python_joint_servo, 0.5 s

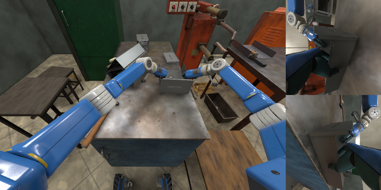R joints 49 51 -34 60 100 -53 -102, 756 -310 753, 64 -5 -77, 8 100 0, 0, tips 16 41 124, 22 52 126, 4 53 126. L joints 71 5 -39 36 71 -43 -83, 773 -122 754, 64 -5 -77, 8 100 0, 0, tips 17 -43 123, 25 -53 125, 5 -54 125. Torso joints 431. Base. Head 0 46. Camera 135 -2 1223, 69 0 -72, 0 -100 0
right.servo_j([0.863, 0.884, -0.596, 1.044, 1.737, -0.926, -1.786])
right.gripper.move(0.000)
right.move_thumb(0.016, 0.041, 0.124)
right.move_index(0.022, 0.052, 0.126)
right.move_middle(0.004, 0.053, 0.126)
left.servo_j([1.247, 0.079, -0.685, 0.621, 1.232, -0.753, -1.454])
left.gripper.move(0.000)
left.move_thumb(0.017, -0.043, 0.123)
left.move_index(0.025, -0.053, 0.125)
left.move_middle(0.005, -0.054, 0.125)
torso.move(0.431)
base.move(0.000, 0.000, 0.000)
head.move(0.000, 0.799)

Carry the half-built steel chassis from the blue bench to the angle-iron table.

right.servo_j([0.843, 1.039, -0.595, 1.283, 1.742, -0.930, -1.604])
right.move_thumb(0.019, 0.073, 0.106)
right.move_index(0.018, 0.026, 0.112)
right.move_middle(0.005, 0.040, 0.119)
left.servo_j([1.212, 0.212, -0.728, 0.985, 1.104, -0.877, -1.150])
left.move_thumb(0.020, -0.072, 0.106)
left.move_index(0.019, -0.033, 0.114)
left.move_middle(0.005, -0.042, 0.119)
